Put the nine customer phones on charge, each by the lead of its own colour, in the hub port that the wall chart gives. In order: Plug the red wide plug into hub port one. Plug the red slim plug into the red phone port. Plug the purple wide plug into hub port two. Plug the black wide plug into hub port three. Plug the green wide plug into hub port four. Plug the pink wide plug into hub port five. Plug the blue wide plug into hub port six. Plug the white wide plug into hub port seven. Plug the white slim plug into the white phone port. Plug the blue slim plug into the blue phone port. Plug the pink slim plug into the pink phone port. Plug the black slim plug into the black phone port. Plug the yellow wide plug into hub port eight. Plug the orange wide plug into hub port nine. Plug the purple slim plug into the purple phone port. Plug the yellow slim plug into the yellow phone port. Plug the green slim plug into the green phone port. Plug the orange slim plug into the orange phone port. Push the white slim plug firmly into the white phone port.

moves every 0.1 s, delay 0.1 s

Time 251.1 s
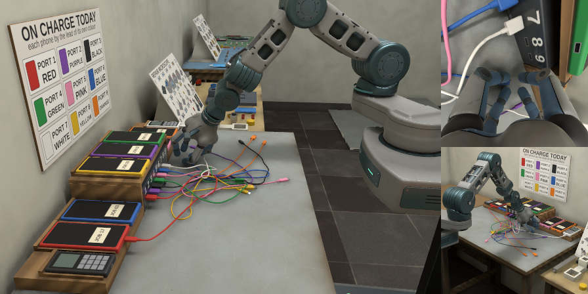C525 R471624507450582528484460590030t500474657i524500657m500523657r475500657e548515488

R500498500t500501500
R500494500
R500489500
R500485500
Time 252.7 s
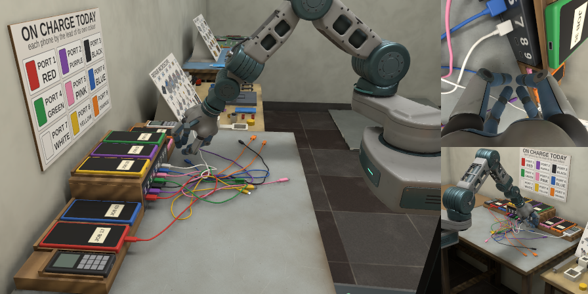C525 R471617507450582528484460590020t500479657i517500656m500518656r482500656e551510488

R503486500t500500501i504500501m500503501r497500501
R505474500
R506471500
R505476499
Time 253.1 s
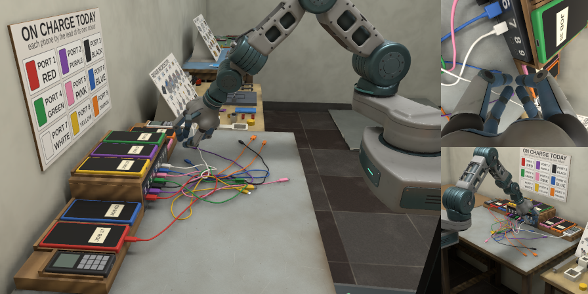C525 R473610507450582528484459590018t500481657i518500656m500518656r482500656e554506489

R502486500
R501495500
Rr500500501
hold
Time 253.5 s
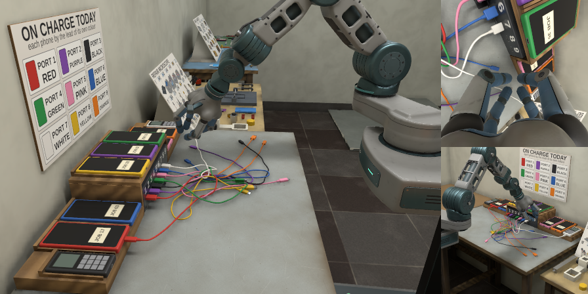C525 R474605507450582528484460590021t500480658i521500657m500520657r479500657e558502489

hold
hold
hold
R499500501499502500500
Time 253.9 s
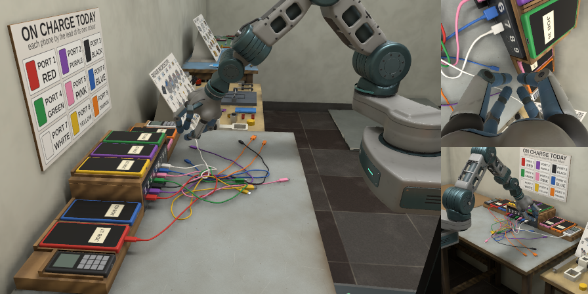C525 R474605507450582528484460590021t500480658i521500657m500520657r479500658e558502489

R499500503498504500500
R498500504496507500500
R497500506494511501500
R496500507492514501500e491497502
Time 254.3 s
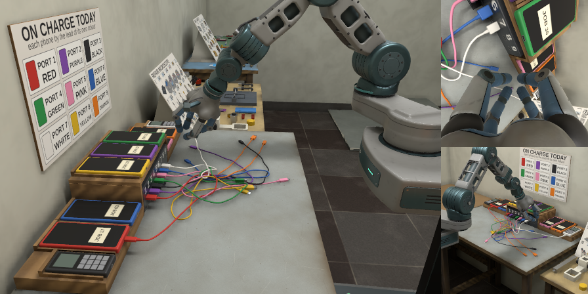C525 R473605508452583528491464593021t500480658i521500657m500520657r479500658e558503489

R497501508491516500500e487494502
R496500507490519501500e487494500
R497500507489522501500e487495500
R498499506488524501500e486494498
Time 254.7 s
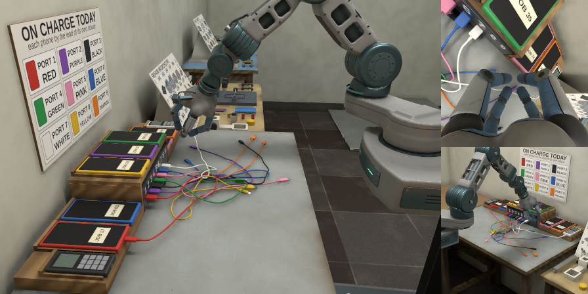C525 R472605512459587528517477596022t500480658i521500657m500520657r479500658e553501490

R498499504488526501500e486495497
R500499502488527500500e487495495
R501498501488528501500e487495493
R503499498488529501500e488494491
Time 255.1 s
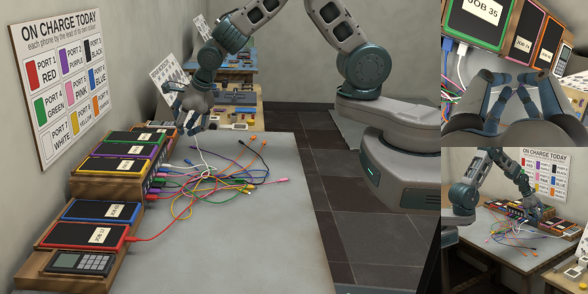C525 R472604513468591526553495585022t500480658i521500657m500520657r479500658e547499489

R505498496489530500500e490495489
R507497494489531500500e491495488
R508497492490530500500e494495487
R509497490491529500500e495495485
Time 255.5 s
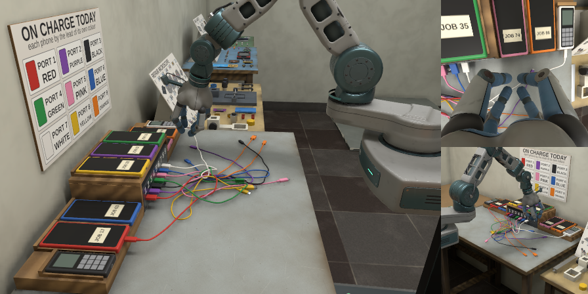C525 R474604511478595522585508552022t500480658i521500657m500520657r479500658e543496485

R511497490492528500500e497495485
R512497489492526499500e499496485
R512497489493524499500e500497486
R512497489494522499500e501497486
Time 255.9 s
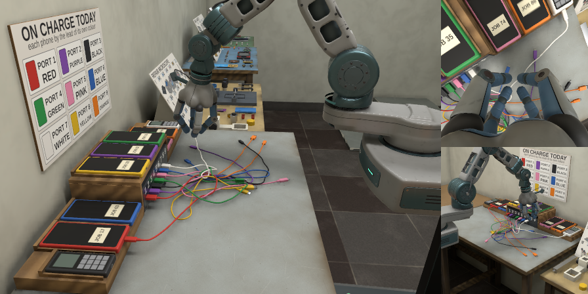C525 R479602506486598517598512513022t500480658i521500657m500520657r479500658e542494478

R511497489495519499500e501497487
R510497491496516499500e502498489
R508498493497513499500e502498491
R506498494498510499500
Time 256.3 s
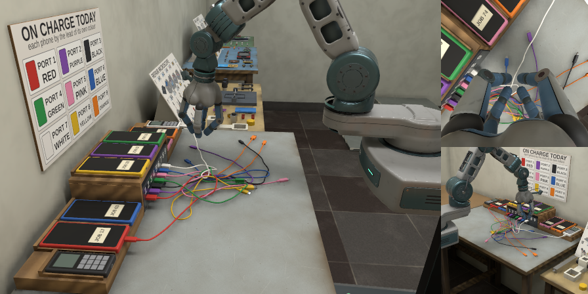C525 R484601502491599513598511485022t500480658i521500657m500520657r479500658e543493473

R504499496499506499500
R502500498
R501500500500501500500
hold
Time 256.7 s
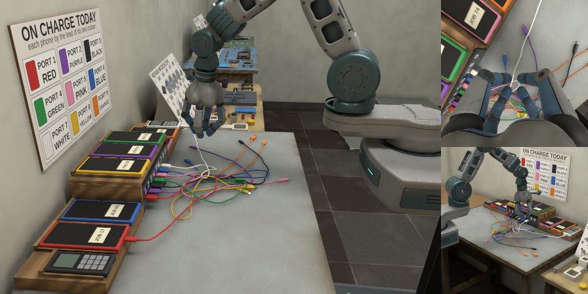C525 R485601500493599512597510478022t500480658i521500657m500520657r479500658e543492471

hold
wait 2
R500496500
R500495500
hold
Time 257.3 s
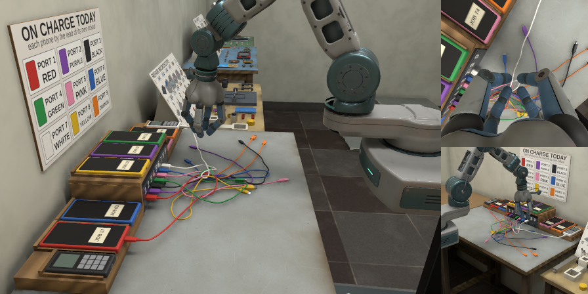C525 R485600501492599512597510477022t500480658i521500657m500520657r479500658e544492471

hold
R494510500
R488522501
R482532501
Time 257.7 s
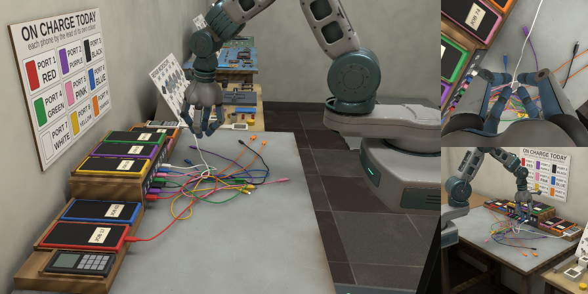C525 R484602501493599512597510477022t500480658i521500657m500520657r479500658e543493471

R481535501499500500500
R484530501
R488522501
R494512500
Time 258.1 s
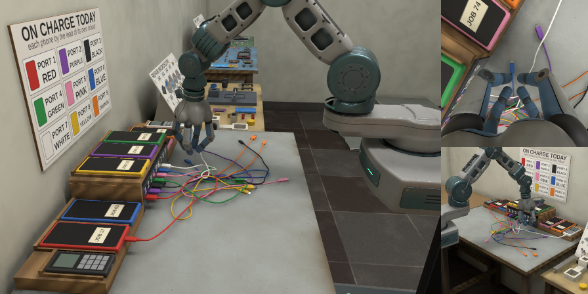C525 R477616501494599511597509477022t500480658i521500657m500520657r479500658e532502475

hold
hold
R500499500
R499501501
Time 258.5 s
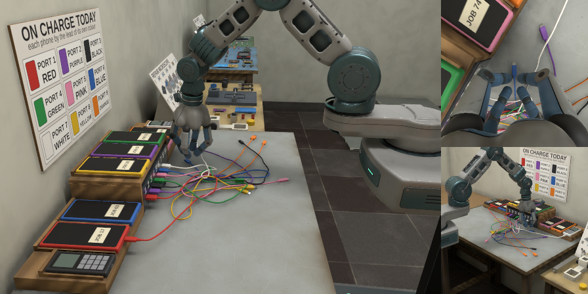C525 R476618501493599511597510477022t500480658i521500657m500520657r479500658e530504475

R498507502501499500500
R498513504501498500500
R498513503
R499509502
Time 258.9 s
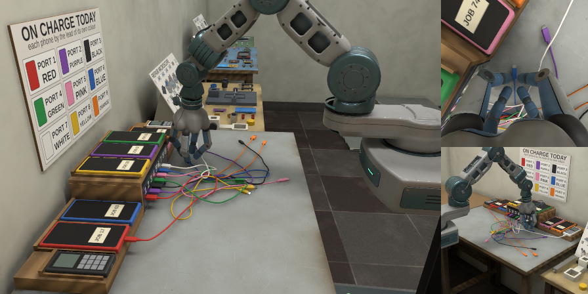C525 R475622502493599512597510479022t500480658i521500657m500520657r479500658e528506476

R500507501
R499507500
R500506500500499500500
R500505500
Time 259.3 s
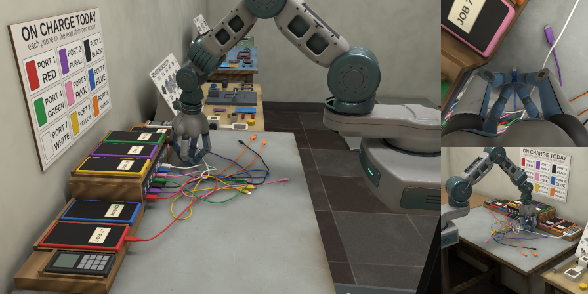C525 R475625503493599512597510479022t500480658i521500657m500520657r479500658e526508477

hold
hold
hold
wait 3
R500502500
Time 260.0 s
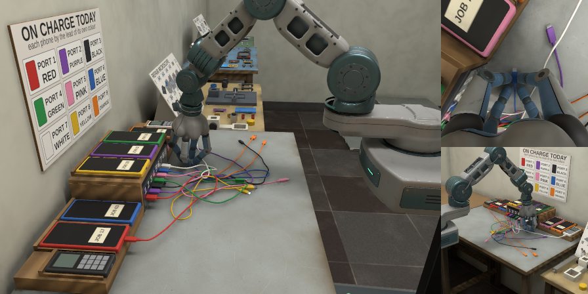C525 R475626503493599512597510480022t500480658i521500657m500520657r479500658e526509477

hold
hold
R500501500t500504500i498500501m500498501r503500500
Rt500505500i496500501m500496501r505500500
Rt500506500i496500500
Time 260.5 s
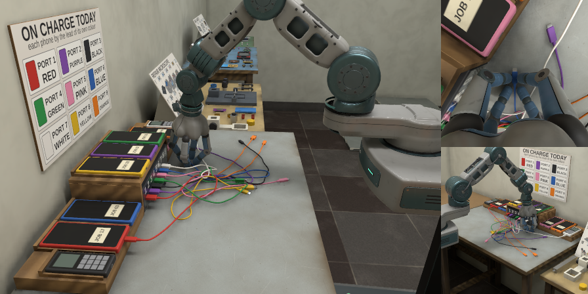C525 R475626502493599512597510480021t500480658i521500657m500520657r480500657e526509477

Rt500506500i494500500m500495500r505500500
Rt500506500i494500500m500494500r505500500
R500501500t500506500m500494500r505500500
Rt500506500i494500500m500494500r505500500
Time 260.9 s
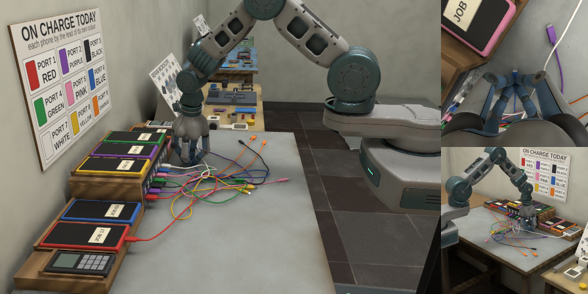C525 R475626503493599512597510480009t500487658i516500658m500515658r486500658e526509477

Rt500502499i499500499m500494500r506500500
Rm500493499r506500499
R500503500m500492499r508500499
R500502500m500491498r508500498
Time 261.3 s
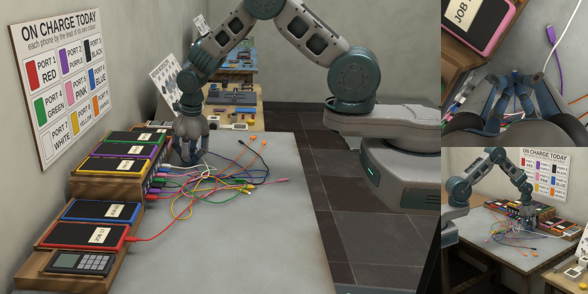C525 R475626503492599512597510480004t500488659i515500659m500511659r489500659e526509477

Rm500491498r509500498
Rt500506497i493500497m500491495r509500495
R499502500t500516491i479500488m500477485r523500485
Rt500515492i480500489m500479486r522500486
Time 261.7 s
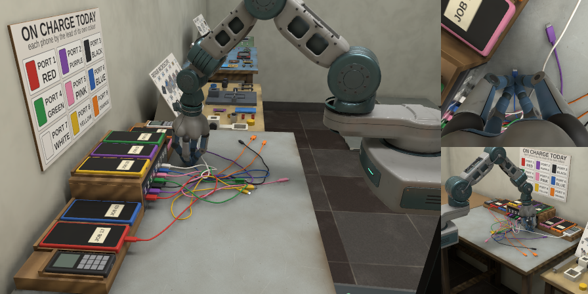C525 R475626502493599512597510480002t500488659i515500658m500508660r491500660e526509477

R499501500t500516492i479500489m500479487r522500486
Rt500516491i478500488m500478486r523500486
Rt500517491i477500487m500477485r524500485
Rt500518490i476500486m500475484r526500484
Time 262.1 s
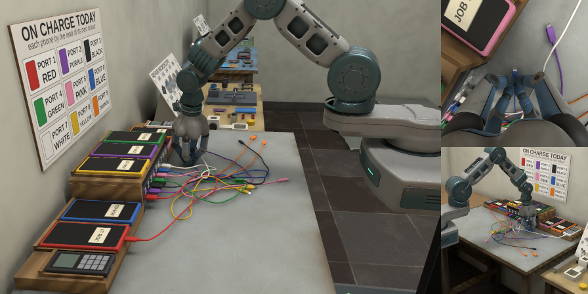C525 R475626502493599512597510480001t500488659i515500658m500507659r491500659e526509477

Rt500519489i475500485m500474483r527500482
Ri474500484m500473482r529500481
Rt500520488i473500483m500473481r528500480
Rt500521487i472500482m500472480r529500479
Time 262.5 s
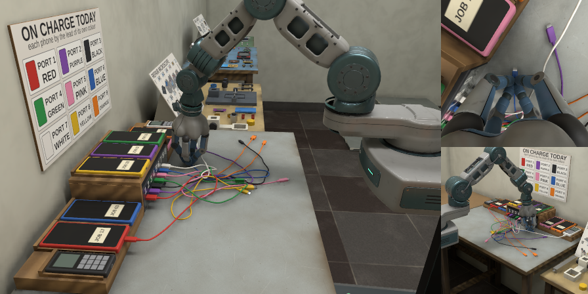C525 R475626502493599512597510480000t500488659i514500658m500507659r492500659e526509477

Rt500522487i471500481m500471479r531500478
Rt500523486i470500480m500470478r532500477
Ri469500479m500468477r533500476
Rt500524485i468500478m500467475r535500474
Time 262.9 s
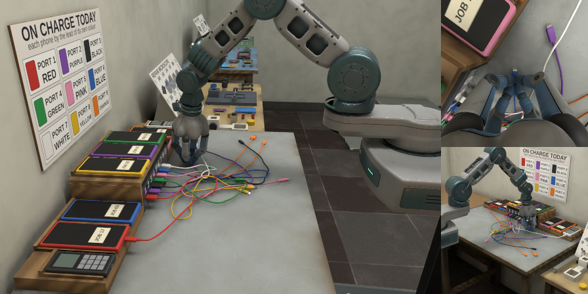C525 R475626502493599512597510480001t500488659i514500658m500507659r491500659e526509477

R500500500i467500477m500466474
R500499500t500525484i466500476m500465473r536500472
R500497500t500526483i465500475m500465472r537500471
R500492500i464500474m500464471r538500470
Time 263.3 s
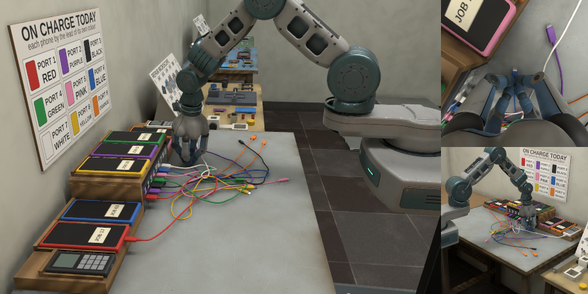C525 R475626502493599512597510480000t500488659i514500658m500507659r491500659e526509477

R501487500500501500500t500527482i463500473m500463470r539500469
R504484496500505500500t500528481i462500472m500462469r540500468
R507482491501509501500e510489479
R510480482501510501500e513491463
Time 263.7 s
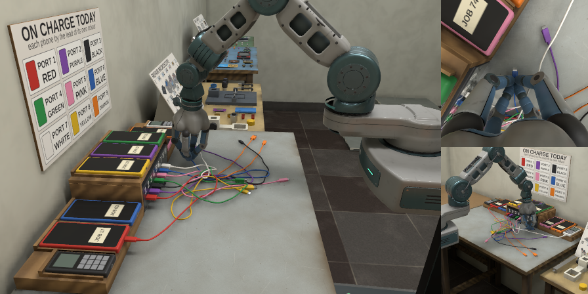C525 R475621502493599512597510477000t500488659i514500658m500507659r491500659e528506475

R513479471501508500500e518493453
R514480465e520492455
R514484462501499500500e518490463
R512489460501494499500e516489468
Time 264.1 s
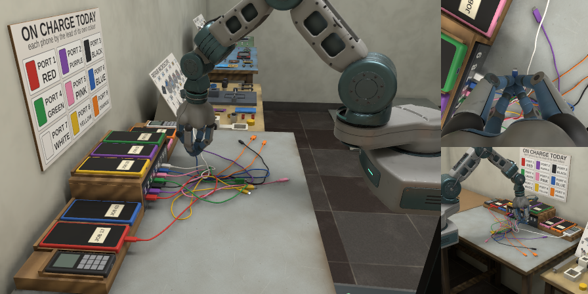C525 R480612491493599514594512467000t500488659i514500658m500507659r491500659e535502458

R509492458500492499500
R506494456500490499500
R504496456500487499500
R501499456500485499500
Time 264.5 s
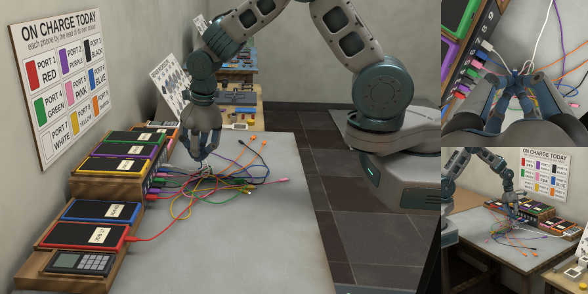C525 R484608473491599514597512477000t500488659i514500658m500507659r491500659e542497446

R498501456499484500500
R497503456499484500500
R496504456499483500500
R494505457499483500500
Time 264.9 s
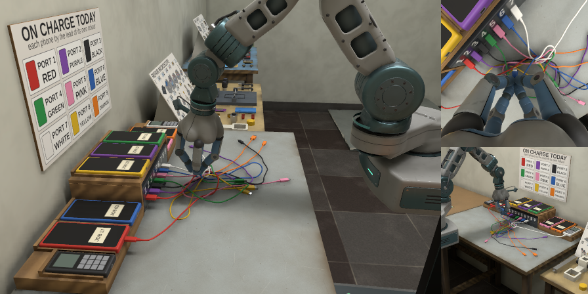C525 R484608454489599511599511500000t500488659i514500658m500507659r491500659e544496436

R490507458500483500500
R486510460500482500500
R483512461499481500500
R479513465500482500500
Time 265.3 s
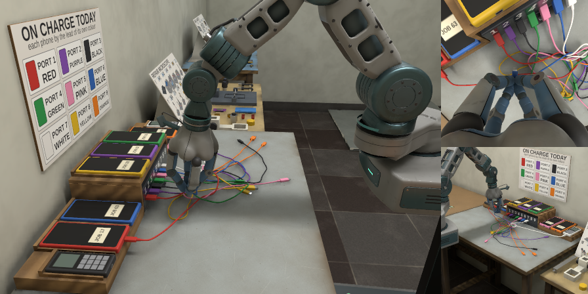C525 R480612436487599508596511526000t500488659i514500658m500507659r491500659e542499429

R474512470501483500500
R473511478502485500500
R475508488502489500500
R482504495502494501500
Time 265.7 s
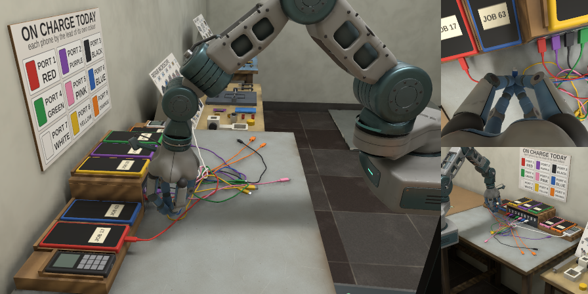C525 R469617423486599506586509550000t500488659i514500658m500507659r491500659e534506424

R492501498501497501500
hold
hold
hold
